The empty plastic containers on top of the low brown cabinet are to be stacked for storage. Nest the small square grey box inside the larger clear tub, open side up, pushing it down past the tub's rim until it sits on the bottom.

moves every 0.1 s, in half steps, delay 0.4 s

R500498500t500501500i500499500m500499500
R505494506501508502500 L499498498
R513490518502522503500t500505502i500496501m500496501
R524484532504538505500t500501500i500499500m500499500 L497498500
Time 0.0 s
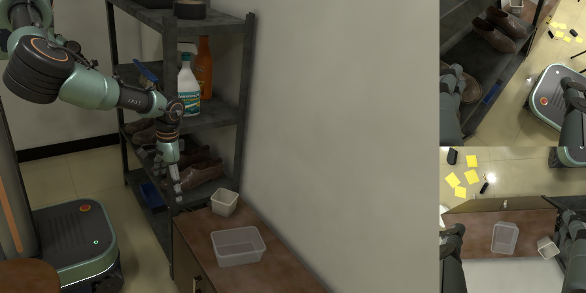C530 R471649454500600500453500588126t500425646i512574647m488574647e420553406 L380648615563567460448499415126t500575645i512426647m488426647e277567632

R533478545505552506500t500505501i500497501m500497501
R540474555506562508500t500501499i500499499m500499499
R545472561506568508500t500502501i500498501m500498501
R546470563506572508500t500498499i500502499m500502499
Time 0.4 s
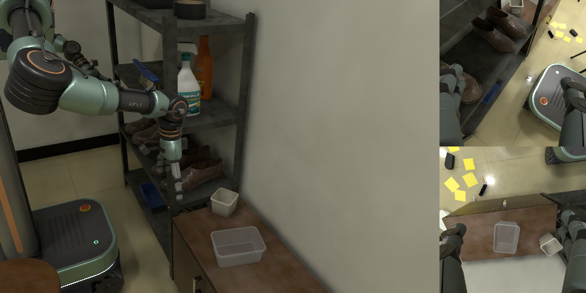C530 R473647457498600501462498593126t500428646i512571647m488571647e418559407 L380648615563567460448499415126t500575645i512426647m488426647e277567632

R549468564507574510500t500499499i500501499m500501499
R547468562509574509500i500500499m500500499
R545470561509572509500
R545470561506572508500
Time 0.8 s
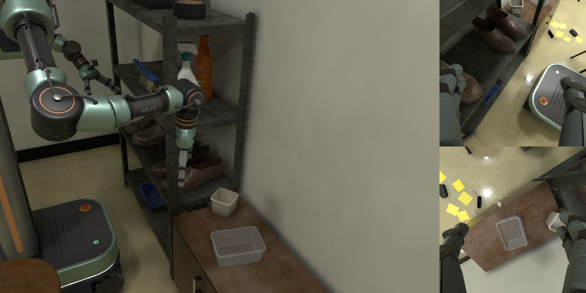C530 R482642469494600507507493600123t500430647i512570647m488570647e418580418 L380648615563567460448499415126t500575645i512426647m488426647e277566633

R546468563507574510500
R545470561507572510500
R546470563509574509500
R546470563507574507500
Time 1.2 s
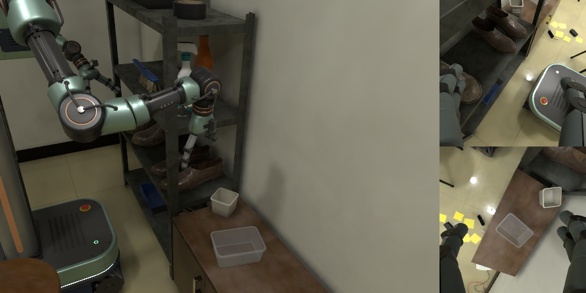C530 R492636482494598517557490581124t500429645i512570646m488570647e425590433 L380648615563567460448499415126t500575645i512426647m488426647e277566633

R545468561506572508500
R546468563507574510500
R546468563509574509500
R543470560507570507500
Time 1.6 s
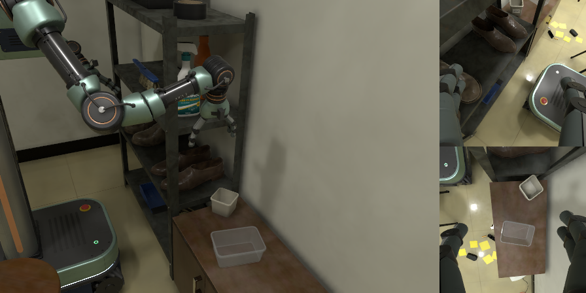C530 R502630495498597524591492541124t500429645i512570646m488570646e433593448 L380648615563567460448499415126t500575645i512426647m488426647e277566633

R539472553506564508500
R533476545506556508500
R525482534505542504500
R515488521504526502500
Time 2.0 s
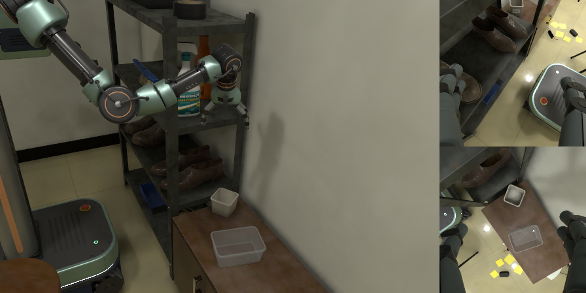C530 R512624509505596529599498490124t500429645i512570646m488570646e439593461 L380648615563567460448499415126t500575645i512426647m488426647e277566633

R504494509
hold
hold
hold
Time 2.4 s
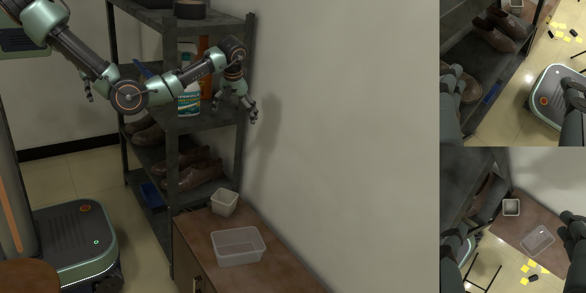C530 R519620518511595529589503455124t500429645i512570646m488570646e443591472 L380648615563567460448499415126t500575645i512426647m488426647e277566633

hold
hold
R498496497
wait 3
R499500498 L499500498
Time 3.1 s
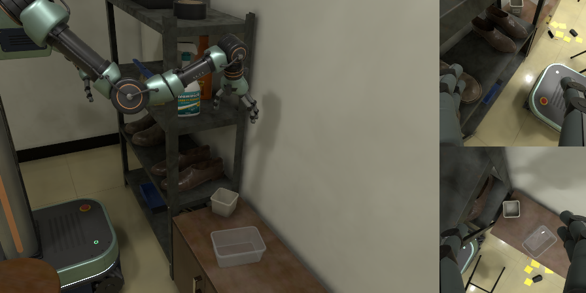C530 R519619518511595530588504453124t500429645i512570646m488570646e443591473 L380648615563567460448499415126t500575645i512426647m488426647e277566633

R499506498e501508502 L499506498e500510497
R499516498e501518502 L500514500e500518500
R499524498e501528502 L500524500e501526502
R499532498e501534502 L499532498e501534502
R499538498e501540502 L499538498e500542500
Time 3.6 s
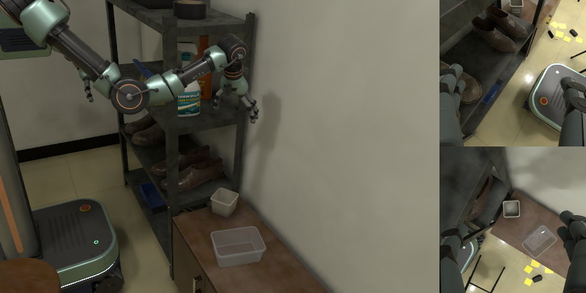C530 R519619518511595530588504453124t500429645i512570646m488570646e443591473 L380648615563567460448499415126t500575645i512426647m488426647e276567632

R499544498e500544503 L499544498e500552493
R499554498e497548502 L499554498e497566482
R499550498e498546501 L499550498e498560487
R499548498e498546501 L497548500e500554493
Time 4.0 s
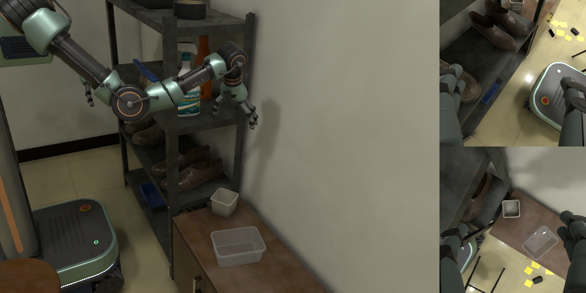C530 R519625518511595530588504453124t500429645i512570646m488570646e443596473 L380654615563567460448499415126t500575645i512426647m488426647e276572632

R500542500e500544503 L498542501e500546500
R499542498e500544503 L500542500e500546497
R499536498e501542502 L500538500e501540502
R499540498e501544502 L499540498e500542500
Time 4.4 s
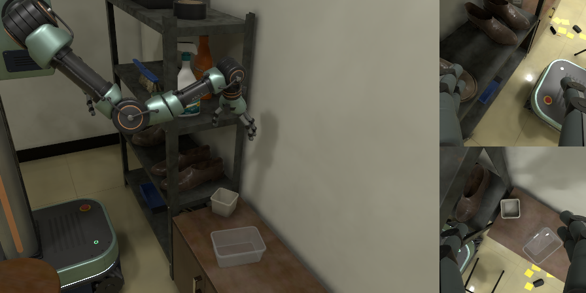C530 R519636518511595530588504454124t500429645i512570646m488570646e442605473 L380665615563567460448499415126t500575645i512426647m488426647e276584630

R499538498e500542503 L499538498e500540503
R499542498e500542503 L497542500e499544498
R499542498e500544503 L497542500e500544500
R497540500e500542503 L500538500e501540502
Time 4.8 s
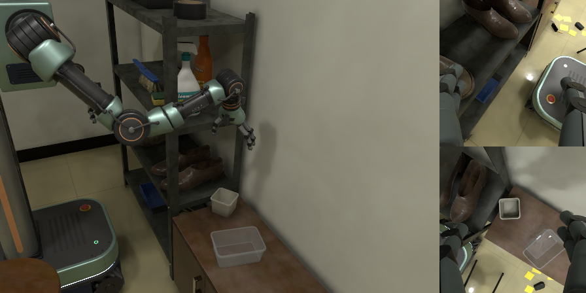C530 R519645518511595530588504453124t500429645i512570646m488570646e443614473 L380674615563567460448499415126t500575645i512426647m488426647e276593630

R498536501e500542503 L500538500e501540502
R500540500e500542503 L499542498e500544497
R499542498e501544502 L499542498e500544500
R499544498e498544501 L499542498e500546500
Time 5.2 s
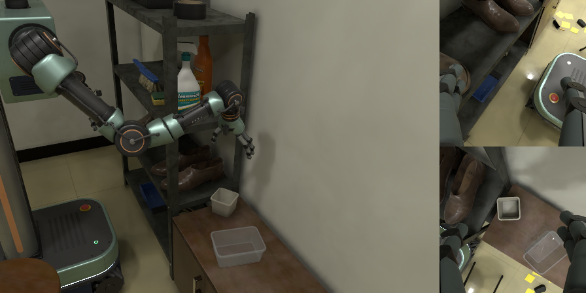C530 R519654518511595530588504453124t500429645i512570646m488570646e443623473 L380683615563567460448499415126t500575645i512426647m488426647e276602630

R499540498e501544502 L499540498e501542502
R499540498e501544502 L498542501e500544500
R499542498e500544503 L498544501e500546500
R499544498e500544503 L499544498e500546497
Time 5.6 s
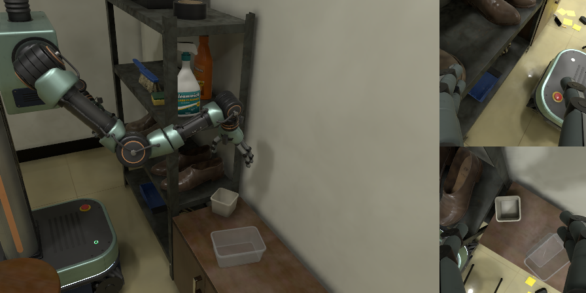C530 R519663518511595530588504453124t500429645i512570646m488570646e443632473 L380692615563567460448499415126t500575645i512426647m488426647e276611630

R499542498e500544503 L499540498e500544500
R500538500e500542503 L499538498e500542500
R500540500e500542503 L500540500e500544497
R499540498e501542502 L500540500e501542502
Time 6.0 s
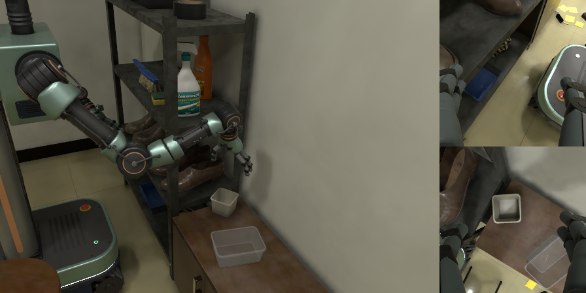C530 R519672518511595530588504453124t500429645i512570646m488570646e443641473 L380702615563567460448499415126t500575645i512426647m488426647e276620630

R499540498e500544500 L500540500e501542502
R499540498e501544502 L499540498e501542502
R499542498e500544503 L499544498e499546498
R499540498e501544502 L497540500e501540504
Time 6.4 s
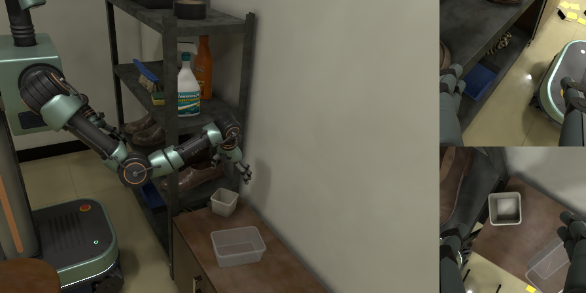C530 R519681518511595530588504453124t500429645i512570646m488570646e443650473 L380710615563567460448499415126t500575645i512426647m488426647e276629630

R500532500e501540502 L498532501e502528513
R500524500e502534503 L499524498e505518516
R500516500e501524502 L499518498e503516510
R499508498 Le501510502
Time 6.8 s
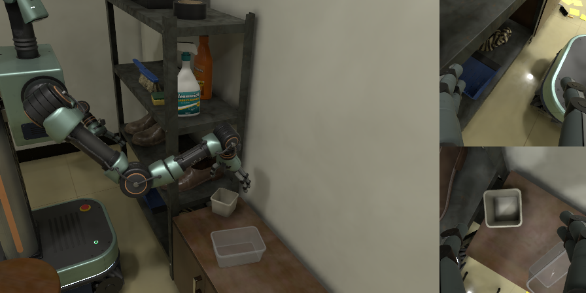C530 R519690518511595530588504453124t500429645i512570646m488570646e443659473 L380719615563567460448499415126t500575645i512426647m488426647e276638630

hold
hold
L500500500
hold
